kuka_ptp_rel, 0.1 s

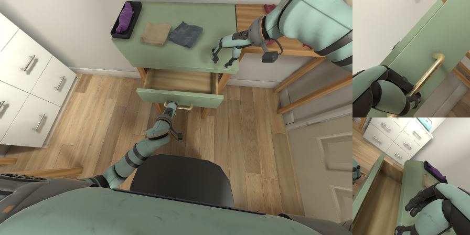R joints 79 62 -51 106 109 -70 12, 549 -96 869, 2 5 -100, 40 92 6, 28, tips 13 19 104, 17 59 105, 4 60 106. L joints 6 13 -38 123 -19 -65 61, 441 69 664, 44 -5 -90, -89 10 -44, 0, tips 15 -41 102, 18 -47 105, 5 -39 104. Torso joints 127. Base. Camera 209 9 1202, 33 8 -94, 13 -99 -4

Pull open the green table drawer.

R: GRIP(28.4)
L: PTP_REL {A1 -0.45, A2 -0.40, A3 -0.22, A4 0.95, A5 1.48, A6 -2.16, A7 -0.57}
L: GRIP(0.5)
